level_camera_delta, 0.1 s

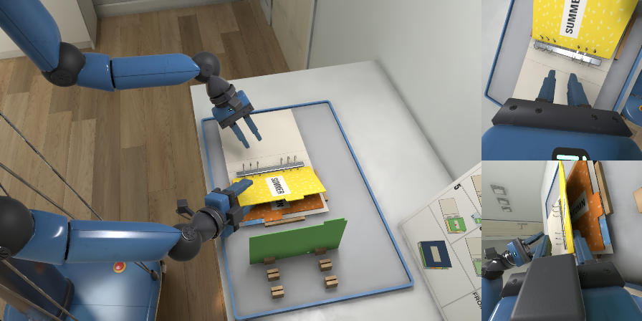R -6 811 550, 57 35 74, 11 87 -49, 45. L 7 809 722, 49 81 -33, -86 37 -35, 26. Camera 888, -2 78 63, 100 3 0

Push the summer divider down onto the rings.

R500501499500503503500 L500500500
